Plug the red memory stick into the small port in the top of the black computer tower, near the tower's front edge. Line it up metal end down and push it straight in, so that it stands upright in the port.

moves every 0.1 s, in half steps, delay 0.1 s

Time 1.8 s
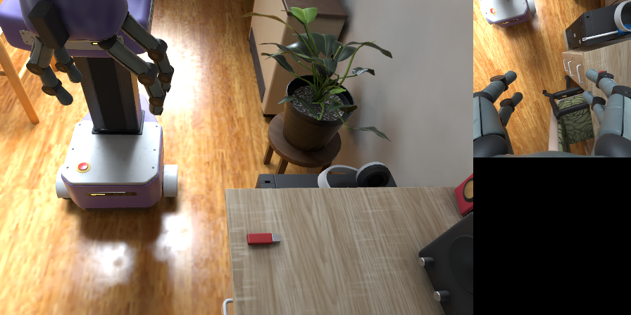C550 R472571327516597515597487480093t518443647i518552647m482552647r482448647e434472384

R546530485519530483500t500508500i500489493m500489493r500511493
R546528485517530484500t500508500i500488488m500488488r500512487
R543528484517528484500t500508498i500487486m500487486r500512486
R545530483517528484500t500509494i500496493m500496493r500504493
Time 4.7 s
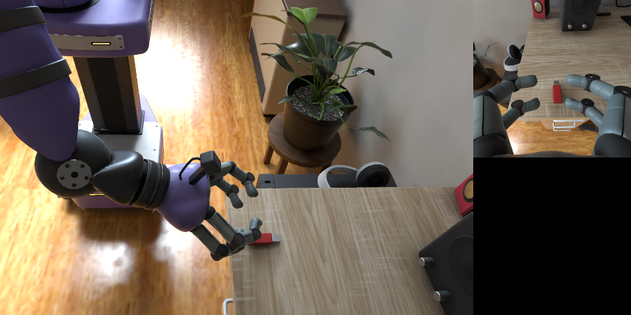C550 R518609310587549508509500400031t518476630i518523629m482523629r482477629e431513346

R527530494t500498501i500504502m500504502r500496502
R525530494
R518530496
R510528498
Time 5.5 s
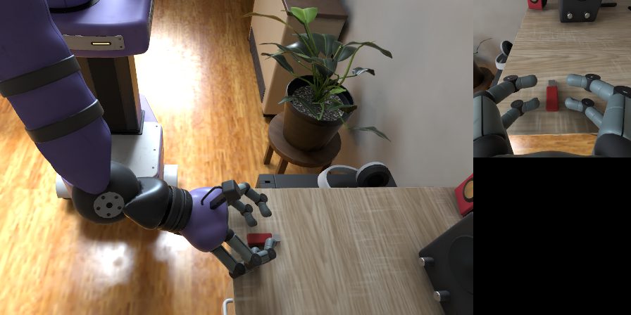C550 R524620308587549508509500400036t518474630i518526630m482526630r482474630e436524343

R500506500
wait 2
R500500500
R500502500
hold
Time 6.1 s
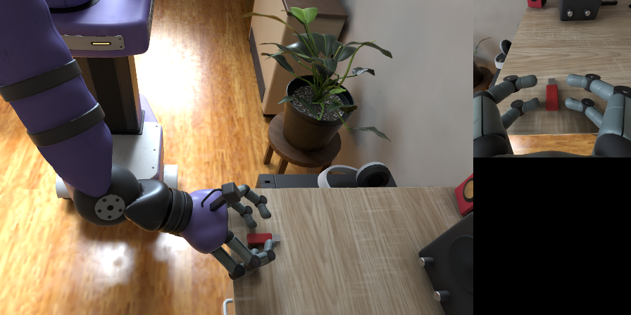C550 R524621308587549508509500400036t518474630i518526630m482526630r482474630e436525342

hold
Rt500505500i500497500m500497500r500503500
Rt500507500i500492500m500492500r500508500
Ri500489500m500489500r500512500
Ri500495500m500495500r500505500
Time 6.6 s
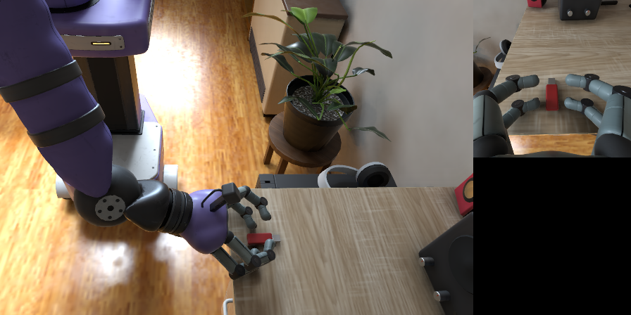C550 R524621308587549508509500400026t518479630i518522630m482522630r482478630e436525342

Ri500495500m500495500r500505500
Rt500501500i500497500m500497500r500503500
Rt500502500
Rt500504500m500501500r500499500
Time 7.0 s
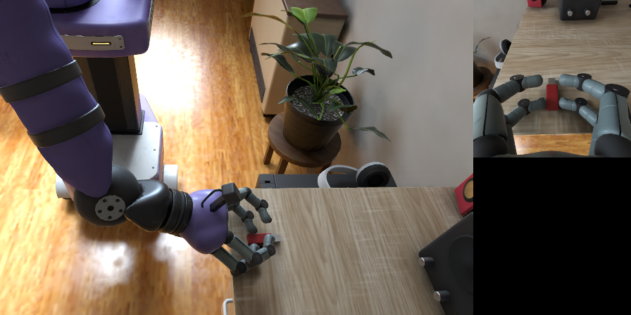C550 R524621308587549508509500400018t518482630i518515631m482516631r482484631e436525342

Rt500501500i500498499m500497499r500503499
Rt500504497i500492495m500491495r500509495
Rt500507495i500486492m500484492r500516492
Rt500508495i500487492m500484491r500516491
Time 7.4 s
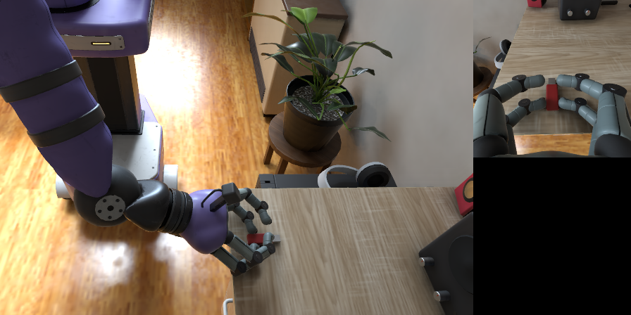C550 R524621308587549508509500400012t518484630i518512629m482516630r482484630e436525342

R500500500t500504498i500493497m500486493r500514493
Rt500496504i500511507m500499501r500501501
hold
Rm500499501
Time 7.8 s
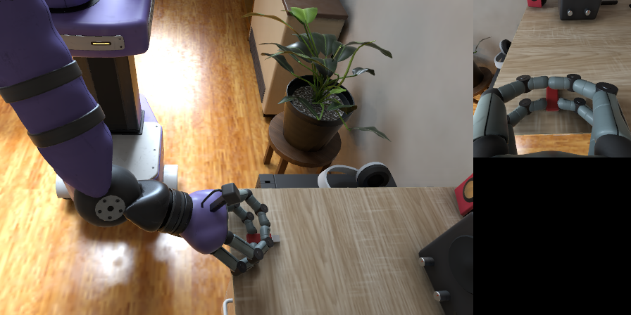C550 R524621308587549507509500400003t518488628i518507627m482515631r482485631e436525342

hold
Rm500498500
R500496502m500497500r500502500
R500492502r500503500
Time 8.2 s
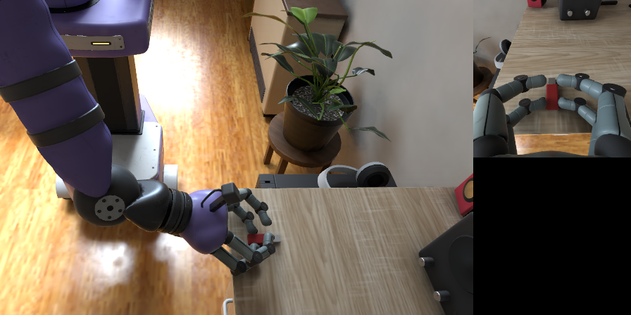C550 R524621308587549507509500400012t518486630i518514631m482516631r482484631e436525342

R500484500m500496499r500503499
R500478500m500496498r500504498
R500472500
R500468500
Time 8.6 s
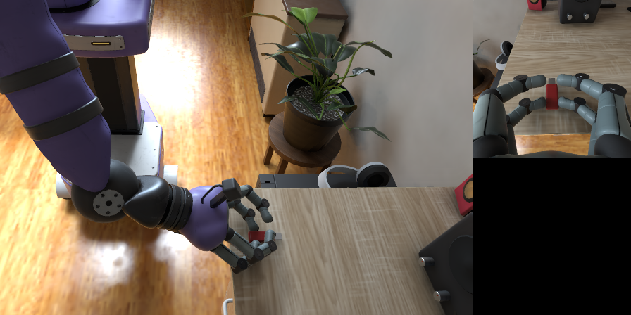C550 R524618308587549508509500400013t518486630i518514631m482516632r482484632e436521343

R500470500m500496498r500504498
R500476500m500496497r500505497
R500486500
Rm500495497r500505497
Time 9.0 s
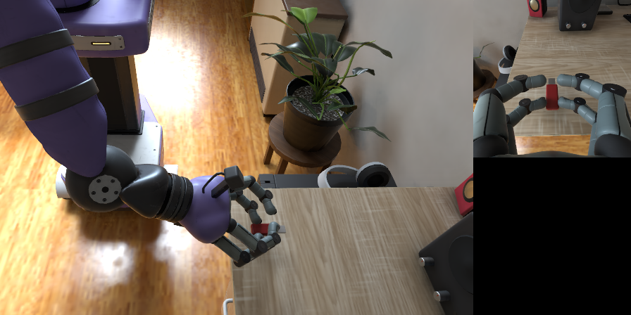C550 R524612308587549507508500400013t518486630i518514631m482515632r482484631e435518345

hold
hold
R501490506497496503500m500494497r500505497
R503478514491492506500
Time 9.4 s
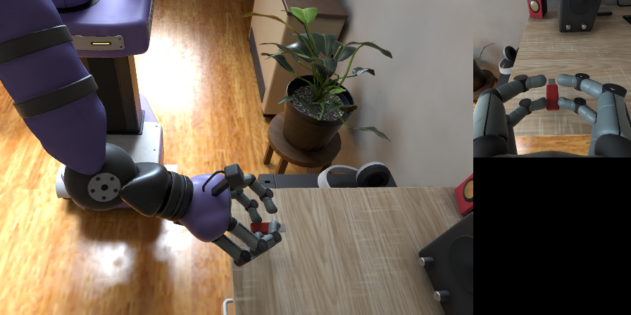C550 R524611309587549508510499400013t518486630i518514631m482516631r482485631e436516345

R509462529484486512500r500506497
R514452544479480517500m500494497
R517452556478478520500r500506498
R518460561478478520500m500493497
